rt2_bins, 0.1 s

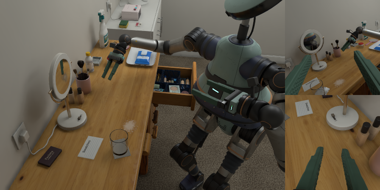R 428 -487 140, 74 30 -61, 31 -95 -9, 34. L 393 118 412, 15 -99 -7, -99 -14 -9, 80. Camera 989 567 939, -48 -63 -62, -80 60 1

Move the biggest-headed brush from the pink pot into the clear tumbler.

0 128 109 132 129 128 118 147 128 128 128 128 128 128 0
